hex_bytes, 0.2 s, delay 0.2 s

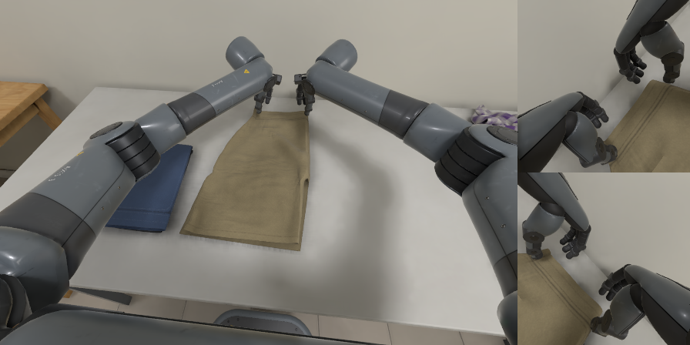R 152 459 625, 0 100 -3, -15 3 99, 41, tips 16 18 124, 26 75 125, 6 76 125, -15 76 121. L 11 463 639, -2 100 -3, -34 -3 -94, 42, tips 17 -18 124, 26 -76 125, 6 -76 125, -15 -77 121. Base. Head 6 53. Camera 1313, 0 80 60, 100 0 0

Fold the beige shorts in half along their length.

81E81C86880080080092D8008008008008008008008008008008008007EF7F086880080080090F800800800800800800800800800800800800800800800800800
